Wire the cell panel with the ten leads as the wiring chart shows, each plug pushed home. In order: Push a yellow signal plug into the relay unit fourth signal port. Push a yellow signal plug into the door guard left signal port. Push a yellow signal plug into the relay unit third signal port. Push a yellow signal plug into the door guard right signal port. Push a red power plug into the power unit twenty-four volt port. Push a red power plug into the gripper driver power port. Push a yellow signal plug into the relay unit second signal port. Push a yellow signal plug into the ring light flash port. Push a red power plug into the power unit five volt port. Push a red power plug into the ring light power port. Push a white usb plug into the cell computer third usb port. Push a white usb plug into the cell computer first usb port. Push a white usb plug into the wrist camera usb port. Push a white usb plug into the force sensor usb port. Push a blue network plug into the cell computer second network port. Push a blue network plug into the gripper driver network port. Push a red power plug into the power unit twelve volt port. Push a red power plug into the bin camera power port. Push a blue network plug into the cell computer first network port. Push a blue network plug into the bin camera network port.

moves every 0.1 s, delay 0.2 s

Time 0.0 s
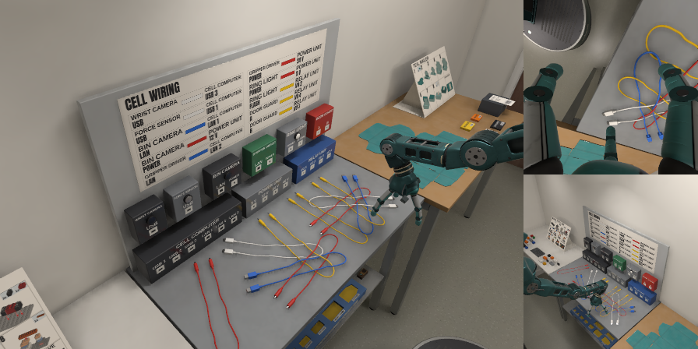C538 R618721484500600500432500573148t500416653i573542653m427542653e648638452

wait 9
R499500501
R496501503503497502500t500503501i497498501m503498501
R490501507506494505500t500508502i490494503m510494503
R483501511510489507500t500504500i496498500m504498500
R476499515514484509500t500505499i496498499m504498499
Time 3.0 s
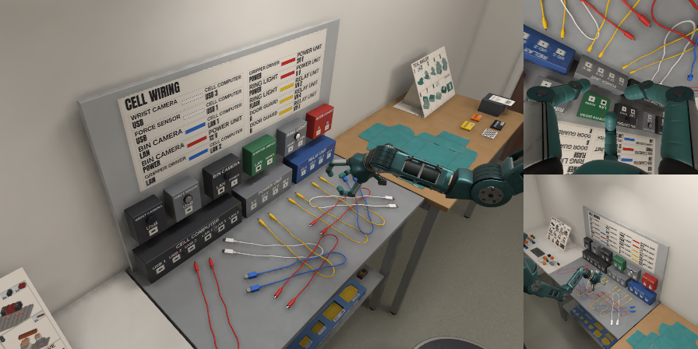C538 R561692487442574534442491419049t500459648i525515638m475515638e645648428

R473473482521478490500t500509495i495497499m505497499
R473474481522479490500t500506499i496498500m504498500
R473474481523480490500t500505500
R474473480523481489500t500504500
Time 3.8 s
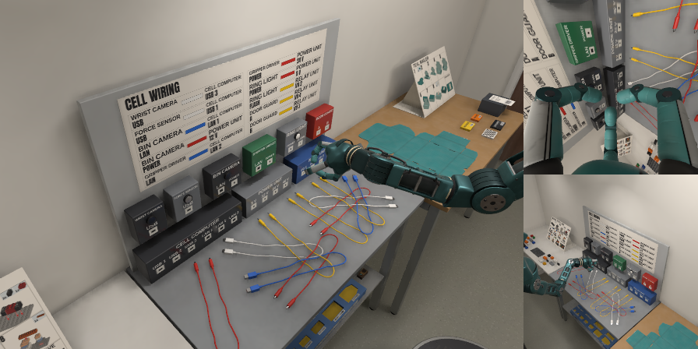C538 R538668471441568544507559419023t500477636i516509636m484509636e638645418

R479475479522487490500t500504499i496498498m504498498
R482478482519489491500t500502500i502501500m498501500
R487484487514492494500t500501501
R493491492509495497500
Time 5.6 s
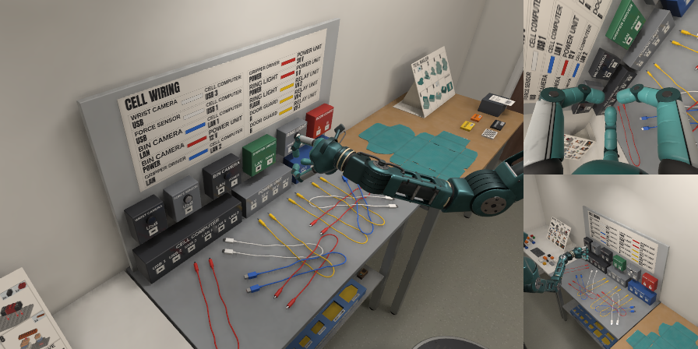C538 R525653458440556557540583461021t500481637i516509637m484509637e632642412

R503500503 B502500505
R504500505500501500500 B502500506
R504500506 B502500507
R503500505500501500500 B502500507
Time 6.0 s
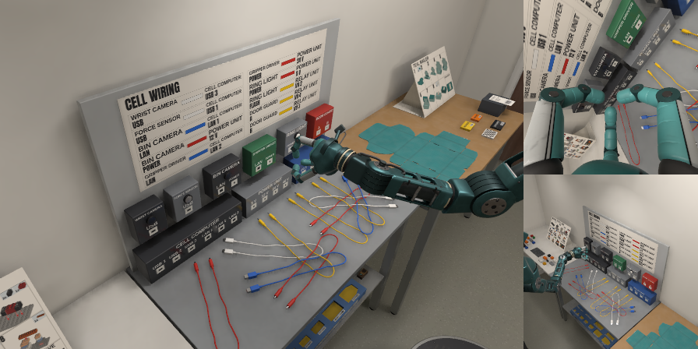C538 R525653457439556557540583462021t500481637i516509637m484509637e632642412

R504500505500502500500 B502500507
R505500507 B502500508
R506499507500501500500 B503500509
R506499507500501500500 B503500509
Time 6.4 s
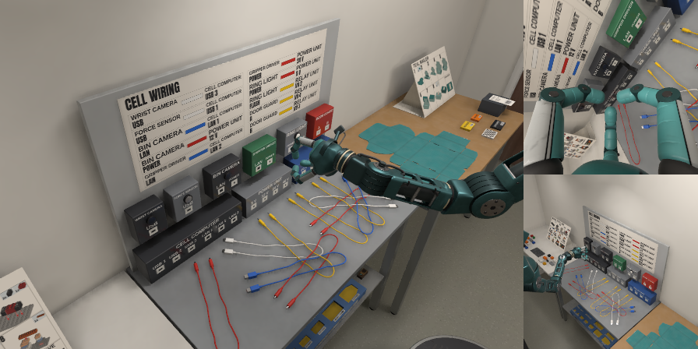C538 R524653456440556557540583461021t500481637i516509637m484509637e632643412

R505500508500502500500 B503500510
R506501509500502500500 B503500510
R507501509500502500500 B503500511
R507500509500502500500 B503500511
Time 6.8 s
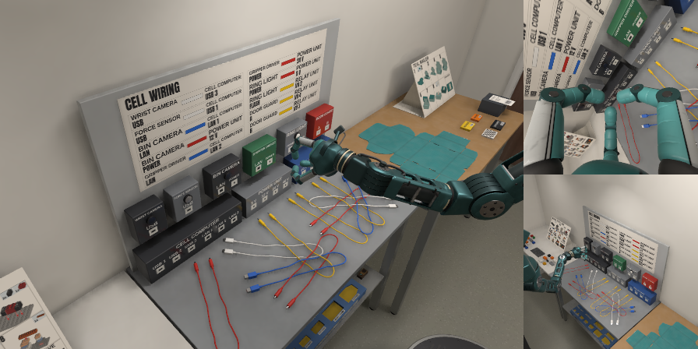C538 R524652455439556556541583462021t500481637i516509637m484509637e632644412

R507499509500502500500 B503500512
R507500510500502499500 B504500512
R508500511500502500500 B504500513
R508500512500503500500 B504500514
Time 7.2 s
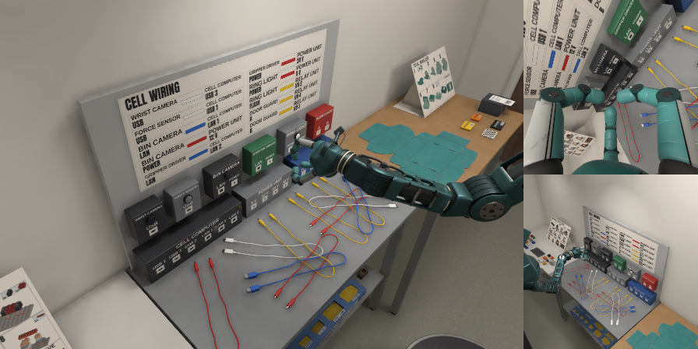C538 R524653454439556556541583462021t500481637i516509637m484509637e632645412

R508500512 B504500514
R509499512500503500500 B504500514
R510500513500503500500 B505500515
R510500513500503500500 B505500516
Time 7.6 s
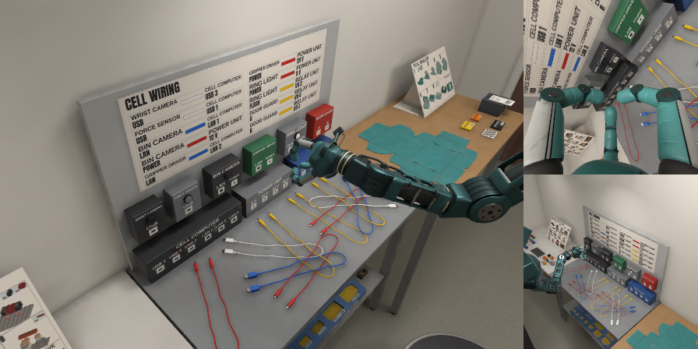C538 R524653453439556555542583462021t500481637i516509637m484509637e631646412

R509500514500503500500 B505500516
R510501515500503500500 B505500516
R510500515500503500500 B505500517
R511499515500503500500 B505500517
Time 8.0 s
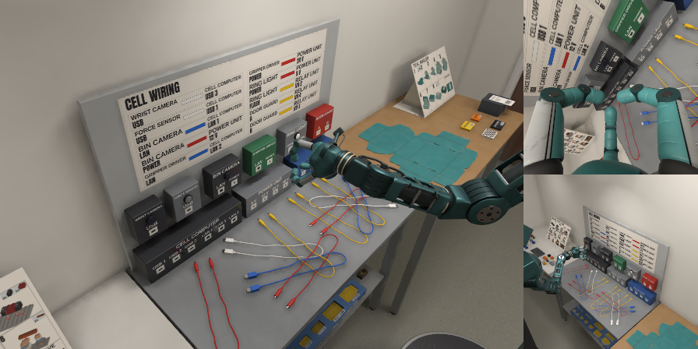C538 R523653452438556555542583462021t500481637i516509637m484509637e631648411

R511500516501503500500 B505500517
R511500516501503500500 B505500518
R511500516500504500500 B505500519
R512500516500504500500 B506500519
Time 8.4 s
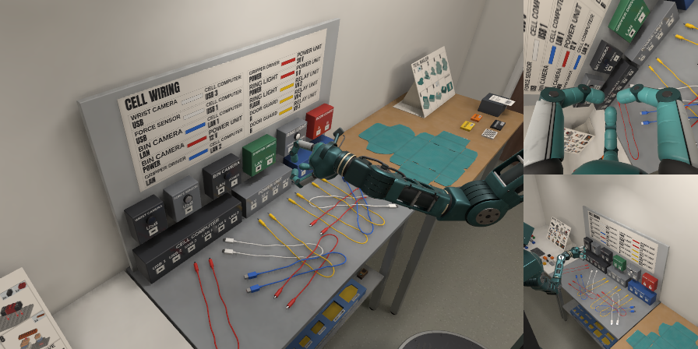C538 R523653452438556555542583463021t500481637i516509637m484509637e631649412

R512500517500504500500 B506500519
R512500519500504500500 B506500520
R512500518500503500500 B506500520
R513500518500503500500 B506500520
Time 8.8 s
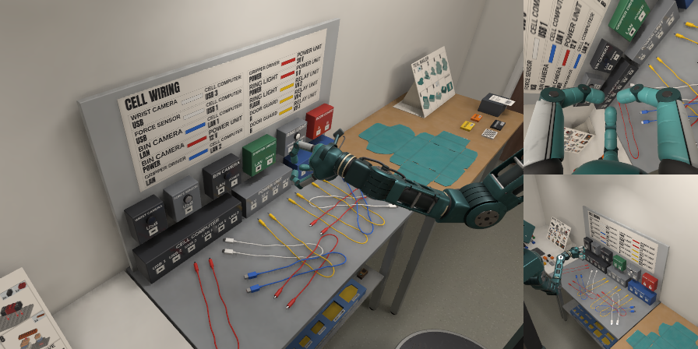C538 R523653451438556555542583463021t500481637i516509637m484509637e630651411

R513500519500504500500 B506500521
R513500520500505500500 B506500522
R513500520500504500500 B506500522
R513500519500504500500 B507500521
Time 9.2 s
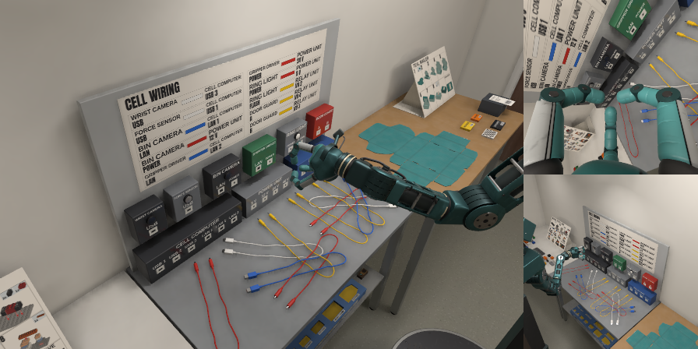C538 R523653450437556554542583463021t500481637i516509637m484509637e630653411

R514500521500505500500 B507500521
R514500522500505500500 B507500522
R514500521500504500500 B507500523
R514500520500504500500 B507500523
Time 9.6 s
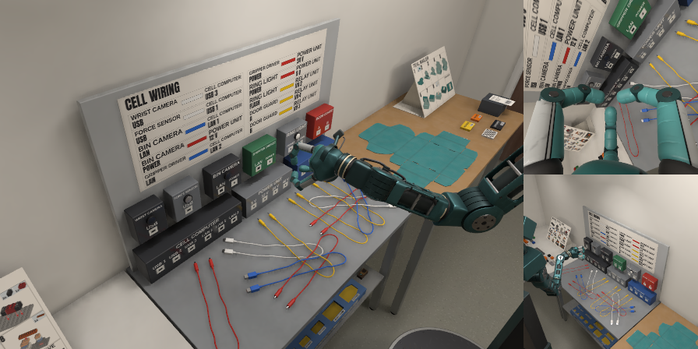C538 R523653449437556554542583463021t500481637i516509637m484509637e630654411

R514500520501504500500 B506500523
R514500521501504500500 B507500524
R514499522500505500500 B507500524
R514500523500505500500 B507500524
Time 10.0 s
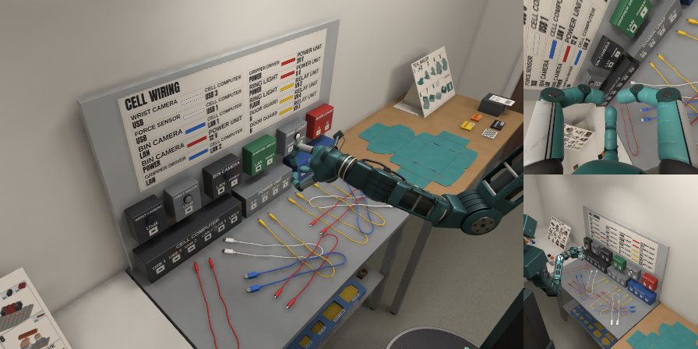C538 R523653448437556554542583464021t500481637i516509637m484509637e630656410

R514500523500505500500 B507500524
R515500523500505500500 B507500524
R515500523500505500500 B507500525
R515500524500505500500 B508500525
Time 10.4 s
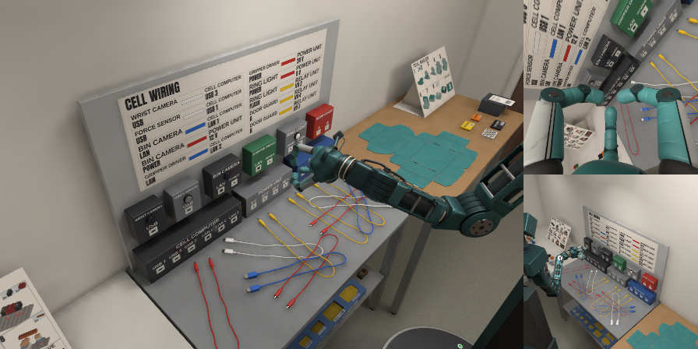C538 R523653448437556553542583464021t500481637i516509637m484509637e629657410

R515499523500504500500 B508500525
R515500523500504499500 B507500525
R515501524500505500500 B507500525
R516500525501506500500 B508500525
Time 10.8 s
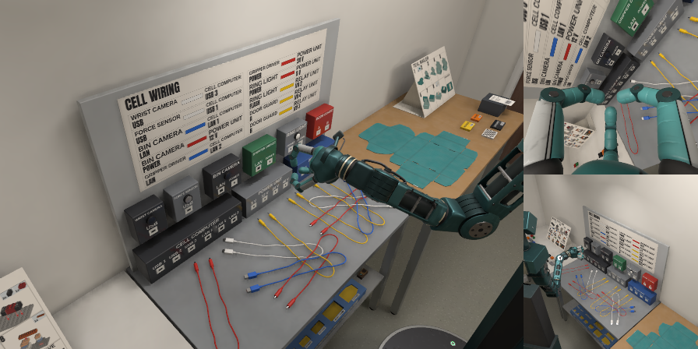C538 R522653447436556553543583464021t500481637i516509637m484509637e629658409

R516499524501505500500 B508500525
R515500524500505500500 B507500525
R515500524500505500500 B507500525
R515500524500505500500 B508500526
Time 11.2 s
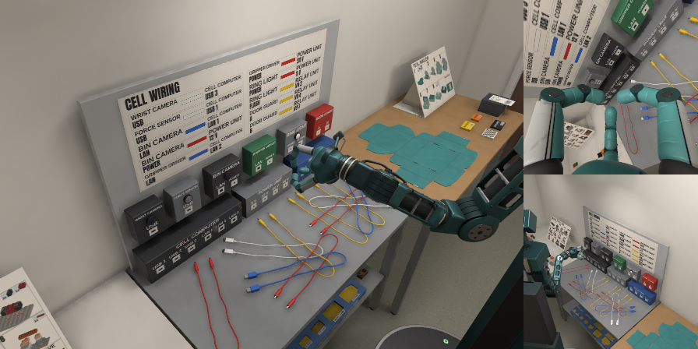C538 R523653447436556553543583464021t500481637i516509637m484509637e628659408

R515500524500505500500 B508500526
R515500525500505500500 B508500526
R516500525500505500500 B508500525
R516500525500505500500 B508500525
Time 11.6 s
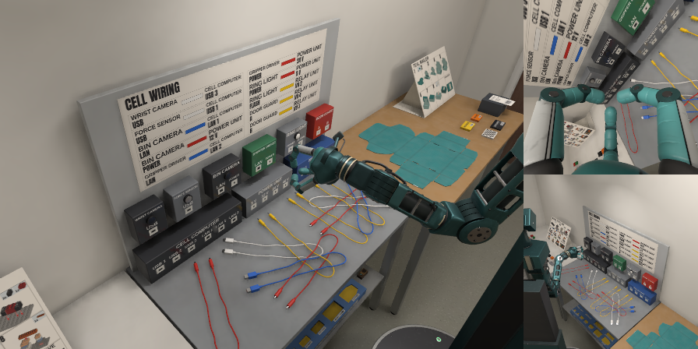C538 R522653446436556552543583464021t500481637i516509637m484509637e628660407

R515500525500505500500 B507500526
R515500524500505500500 B507500526
R516500524501505500500 B508500525
R516500525501505499500 B508500525
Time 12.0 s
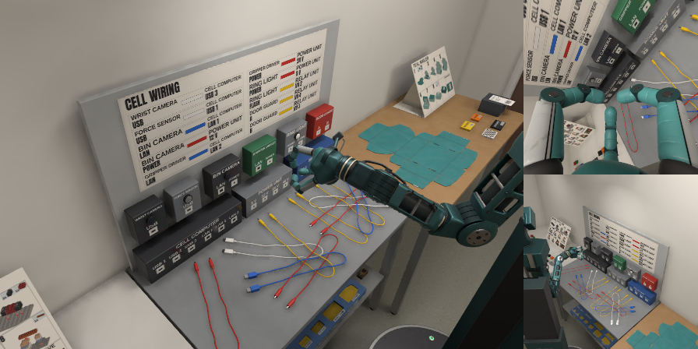C538 R522653446435556552543583464021t500481637i516509637m484509637e628661406

R514500525500505500500 B508500526
R514500524500505500500 B507500526
R515500524500506500500 B507500525
R516499525500506500500 B508500525
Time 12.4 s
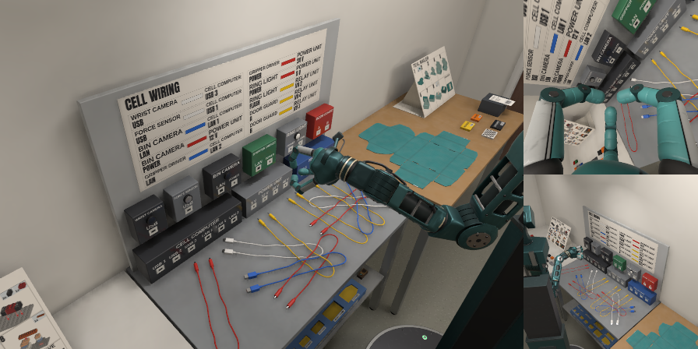C538 R522653445435556552543583465021t500481637i516509637m484509637e627662404

R516499525500505500500 B508500525
R514500524500505500500 B507500525
R514500524500505500500 B507500525
R515500524500505500500 B508500524
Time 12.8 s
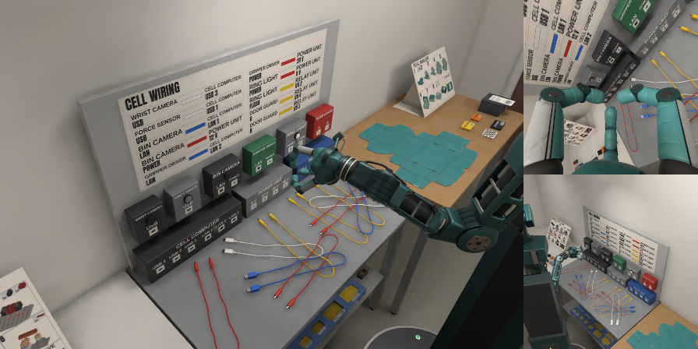C538 R522653445435556552543583464021t500481637i516509637m484509637e627662403

R515500525501505500500 B508500524
R514500524501505500500 B507500524
R514500523500505500500 B507500525
R515500523500505500500 B507500524
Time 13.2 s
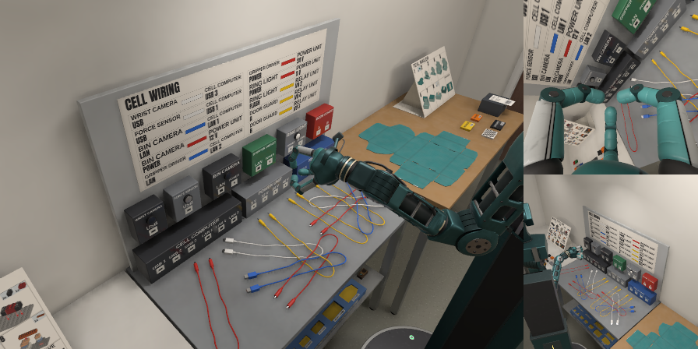C538 R522653445435556552543583465021t500481637i516509637m484509637e626663401

R515500524500505500500 B507500524
R514500523500505500500 B507500523
R513499523500504500500 B507500523
R513500523500504500500 B507500523
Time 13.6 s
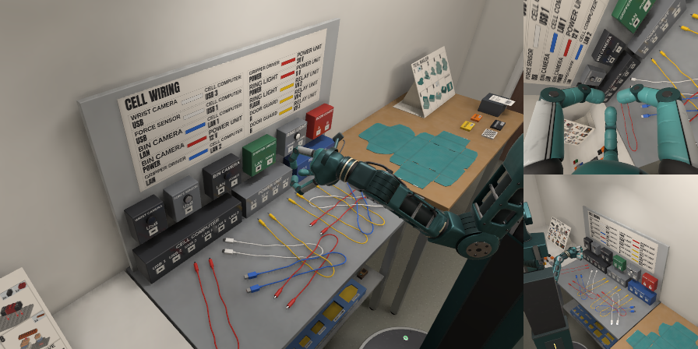C538 R522653445435556552543583465021t500481637i516509637m484509637e626663398

R514500523501505500500 B507500523
R514500522501505500500 B507500522
R513500522500505499500 B507500522
R513500522500505499500 B506500522
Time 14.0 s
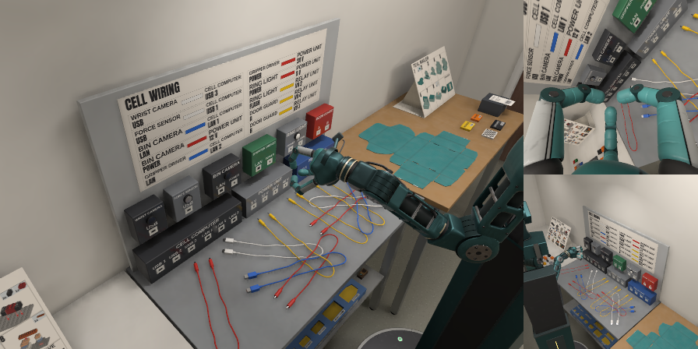C538 R522653445435556552543583465021t500481637i516509637m484509637e626663396

R513499522500504500500 B506500522
R513499521500504500500 B506500521
R512500521500504500500 B507500520
R512500521500504500500 B506500520
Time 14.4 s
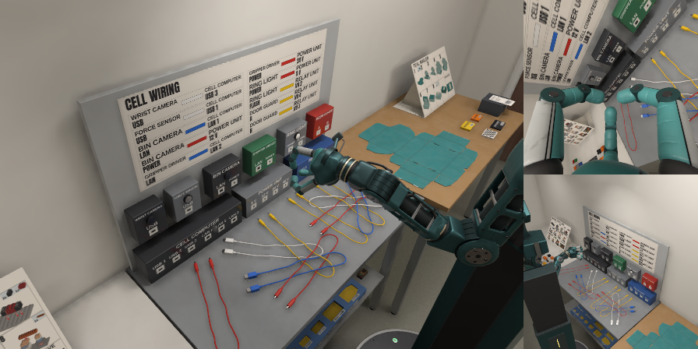C538 R522653445435556551544583465021t500481637i516509637m484509637e625664394

R512500520500505500500 B506500520
R512500520501505500500 B506500520
R512500519501504500500 B506500519
R511500519500504500500 B506500519
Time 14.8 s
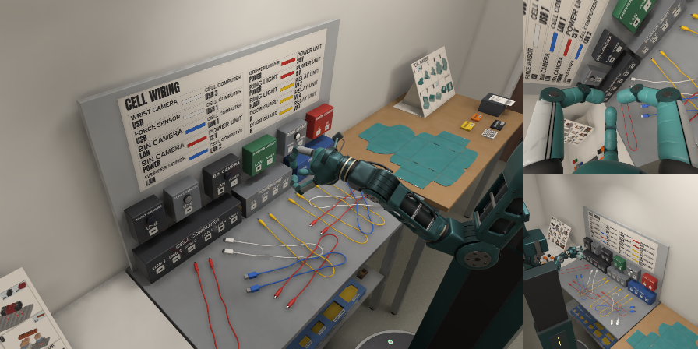C538 R522653445435556551544583465021t500481637i516509637m484509637e624664391

R511500519500504500500 B506500518
R511500518500504500500 B505500518
R511500518500503500500 B505500518
R510500518500503500500 B505500517
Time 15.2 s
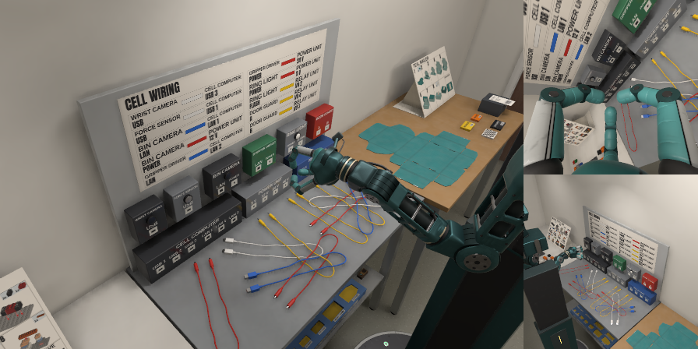C538 R522653445435556552544583465021t500481637i516509637m484509637e623664389

R510500517500504500500 B505500517
R510500517500504500500 B505500516
R510499517500503500500 B505500516
R509499516501503500500 B505500515
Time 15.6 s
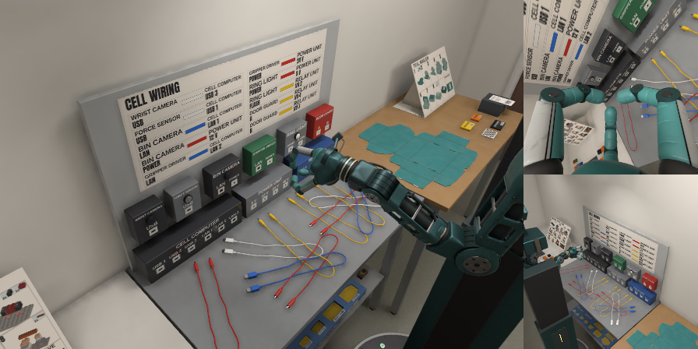C538 R522653445435556551544583465021t500481637i516509637m484509637e622664387

R509500515501503500500 B504500515
R509500515500503500500 B504500514
R509500515500503500500 B504500514
R509500514500504500500 B504500514
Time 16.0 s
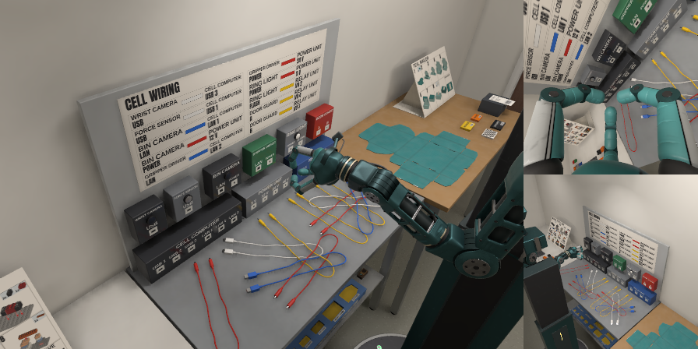C538 R522653445435556551544583465021t500481637i516509637m484509637e622664385

R508500513 B504500513
R507500513500503500500 B504500512
R507499513500503500500 B504500512
R507500512500503500500 B504500511
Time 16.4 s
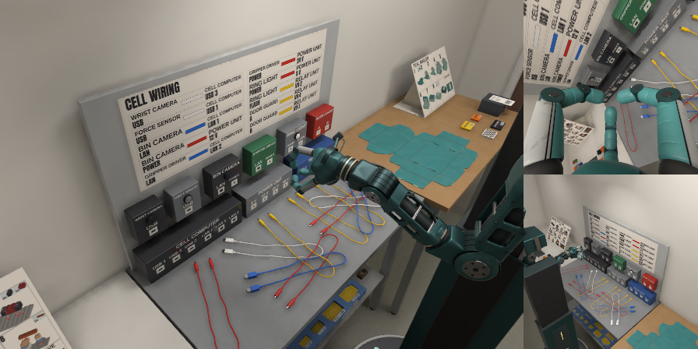C538 R522653445435556551544583465021t500481637i516509637m484509637e621664384

R507500511 B503500511
R507500511500502500500 B503500510
R506500511500502500500 B503500510
R506500510500502500500 B503500509
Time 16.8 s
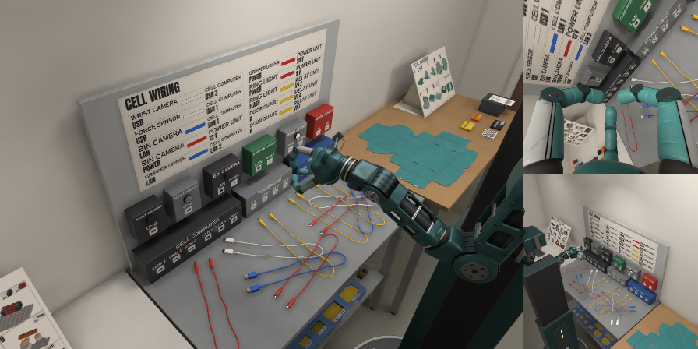C538 R522653446435556551544583465021t500481637i516509637m484509637e620664383

R506500509500502500500 B502500509
R505500509500502500500 B502500508
R504500508501502500500 B502500507
R505500508501502500500 B502500507
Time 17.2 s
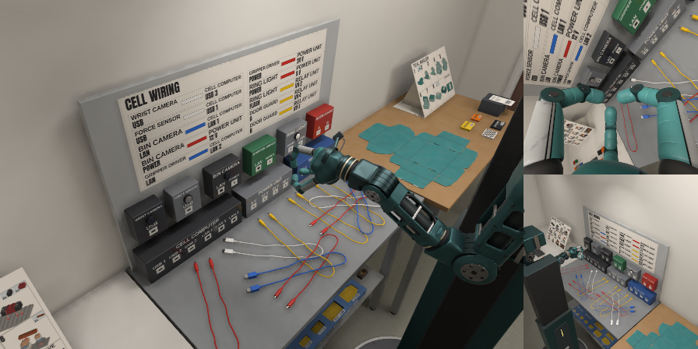C538 R523653446435556551543583464021t500481637i516509637m484509637e620664382

R505500508500502500500 B502500506
R504500507 B502500506
R503500506500501499500 B502500505
R503500505 B502500505
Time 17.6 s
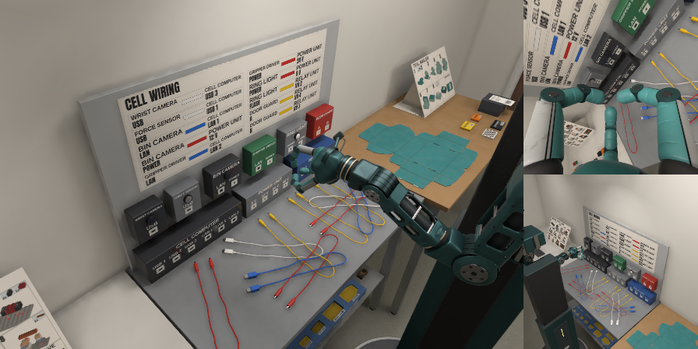C538 R523653447435556552543583465021t500481637i516509637m484509637e619664381

R503499505500501500500 B501500504
R503499504 B501500503
R502500504500501500500 B501500503
R502500503500501500500
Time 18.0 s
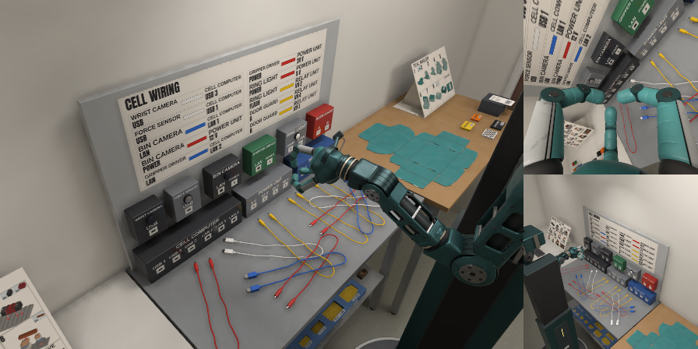C538 R523653447436556552544583465021t500481637i516509637m484509637e619664380

R501500502500501500500 B500500502
R501500502
R501500502
R501499503500501500500
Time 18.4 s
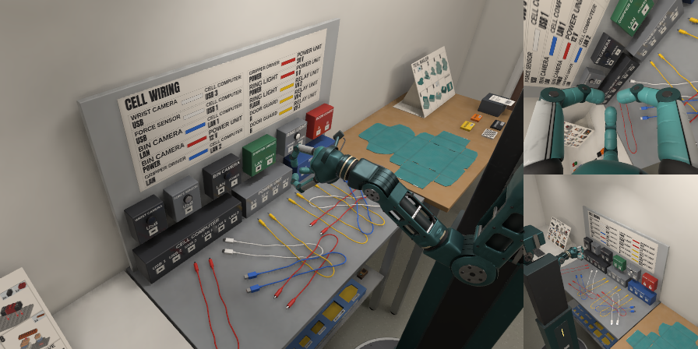C538 R523653447436556552543583464021t500481637i516509637m484509637e619664380

hold
R500500500
hold
hold
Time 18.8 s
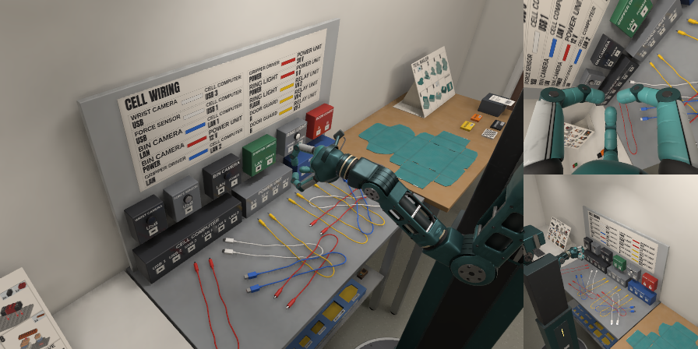C538 R523653448437556553543583464021t500481637i516509637m484509637e618664381

R503507498499500499500
R506515497497501498500
R511526495494502496500
R515536492491502494500
R518545490487503491500
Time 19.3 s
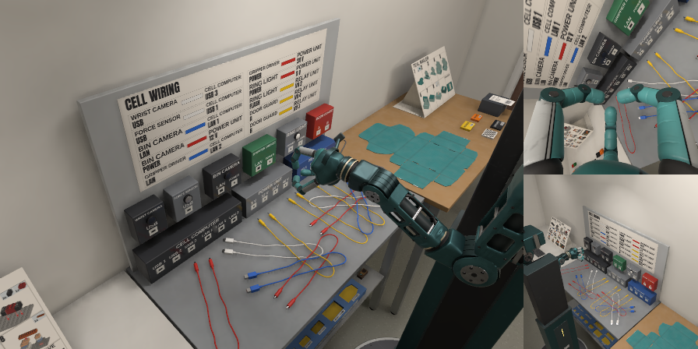C538 R524656447438558552544581462021t500481637i516509637m484509637e620664380

R520551489483505488500t500499500i501500500m499500500
R521553489481506486500
R521552490481507485500
R520552490481507485500
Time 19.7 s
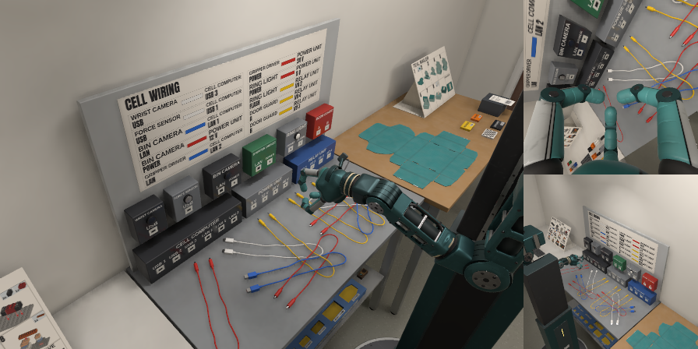C538 R533675443449575543552566446021t500481637i516509637m484509637e625664377

R520552489481507484500
R520553489482508484500
R521553489484508484500
R523551489486507485500
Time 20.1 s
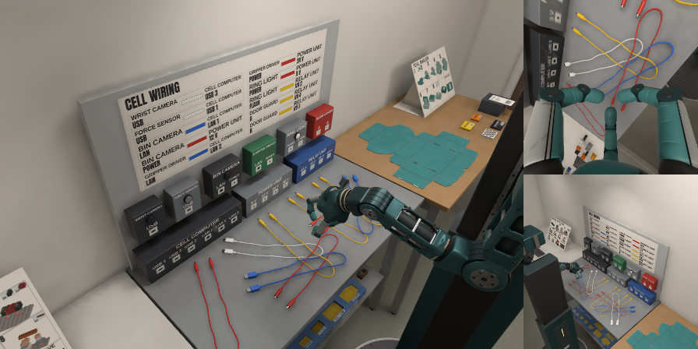C538 R542699438472593523557535425022t500480637i517510637m483510637e623664378

R524549488488506488500
R519545490492504492500
R512539493496502495500
R506528496
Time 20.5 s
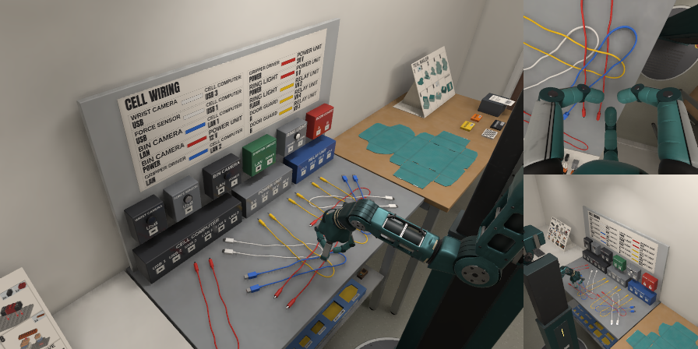C538 R553722433495600503552505415022t500480637i517510637m483510637e620664380

R501517499
R500508500
hold
hold
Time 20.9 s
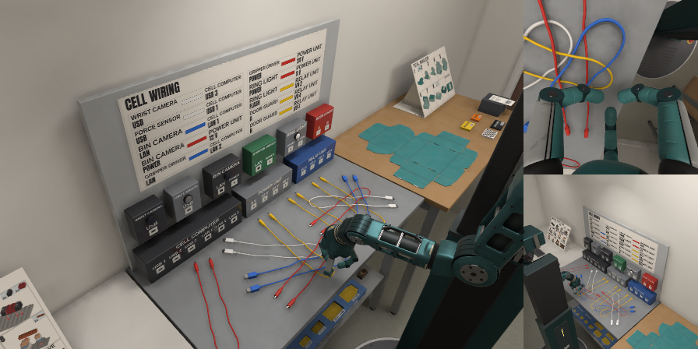C538 R557735431500600500551500414022t500480637i517510637m483510637e620664380

hold
R500506500
R500513500
R500517499
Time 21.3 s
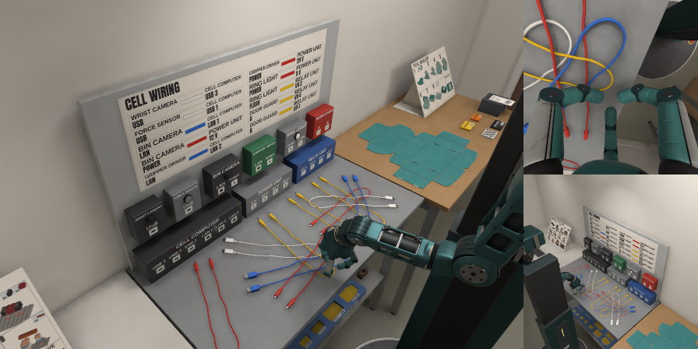C538 R557736431500600500551500414022t500480637i517510637m483510637e620664380

R500518499
R500517500
R500515500
R500510500
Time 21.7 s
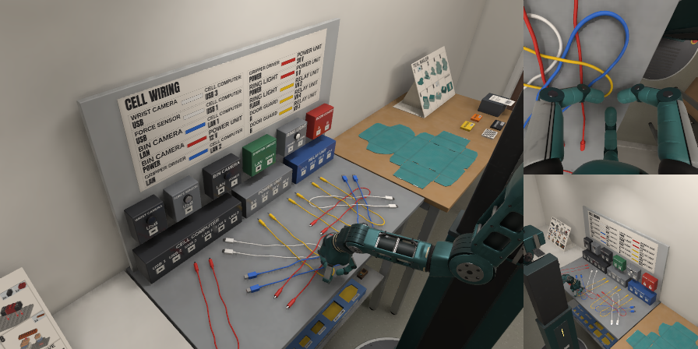C538 R557744430500600500551500414022t500480637i517510637m483510637e618663381

R500506500
R500503500
hold
hold
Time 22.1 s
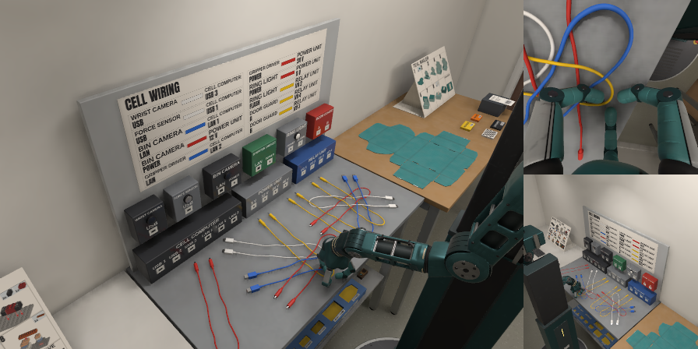C538 R557747430500600500551500414022t500480636i517510636m483510637e617663382

Rt500503500i498499500m502499500
Rt500505500i496498500m504497500
Rt500505500
Rt500504500i496498500m504498500
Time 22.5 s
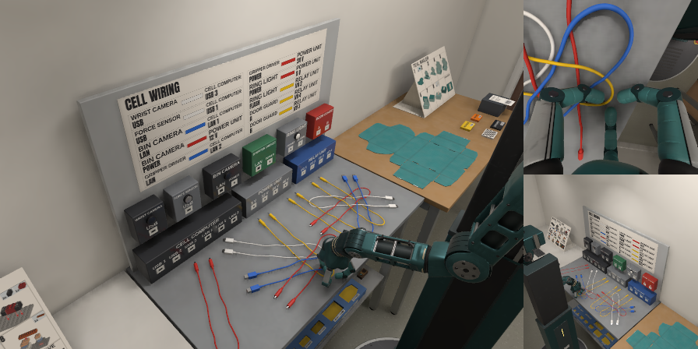C538 R557747430500600500551500414020t500482636i516509636m484509636e616663382

Rt500504500i496498500m504498500
Rt500504500i496498500m504498500
Rt500504500i496498500m504498500
R500497500t500504500i496498500m504498500
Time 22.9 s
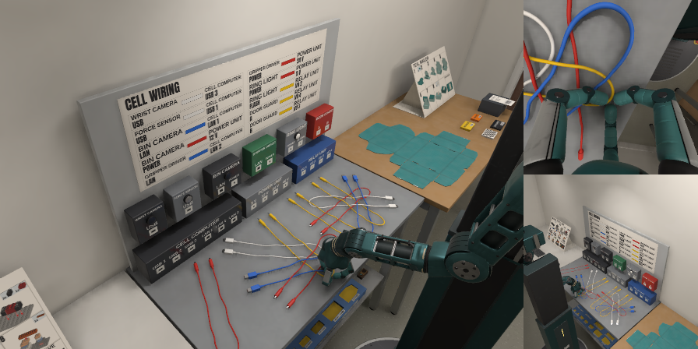C538 R557747430500600500551500414009t500488636i511507636m489506636e616663382

R500493500t500504500i496498500m504498500
R500490500t500505500i496498500m504498500
R500487500t500505500i495497500m505497500
R500481500t500501499i494497499
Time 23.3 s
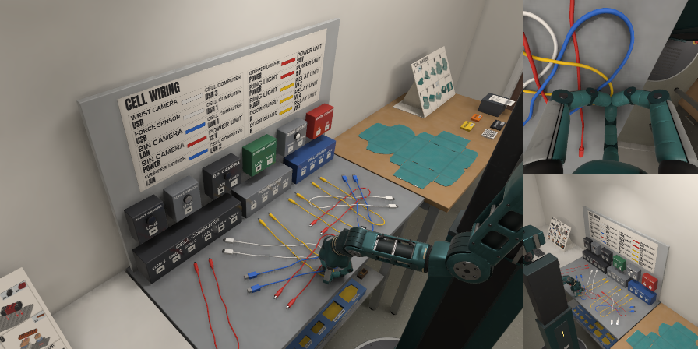C538 R557745430500600500551500414001t500491637i508505637m492504637e617663382

R500476500i493496498m507496498
R500477500t500505496i495497495m506497495
R500482500t500511493i489494489m511494489
R500490500t500514490i484491484m516491484
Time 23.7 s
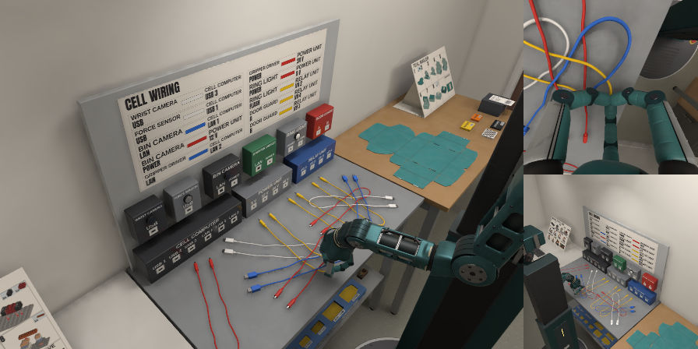C538 R557737430500600500551500414000t500491638i505503639m495503639e619664380

Rt500515489i482490483m518490482
R500500500i482490483
hold
Rt500513490i483490484m517490484
hold
hold
Rm517490483
hold
hold
Rt500514489
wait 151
R500501500498499499500t500512491i484491486m516491485
R500503500496499497500t500511492i486492487m514492487
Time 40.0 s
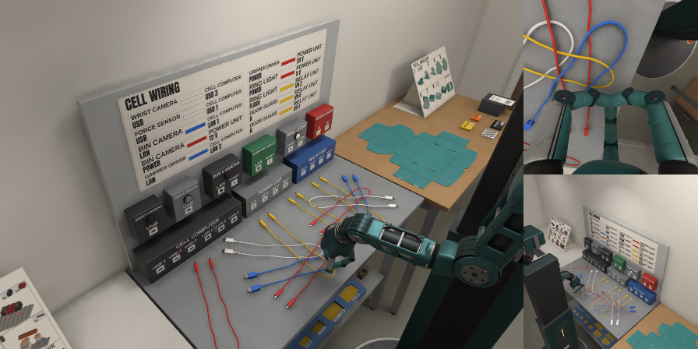C538 R557733430500600500551500414000t500494637i506503638m494503638e620664380

R501505500492499495500t500507494i490494490m510494490
R502507499489499493500t500503497i496498495m504498495
R501508499488498492500t500494500i505503499m495503499
R501509499487498492500t500498500i502501499m498501499
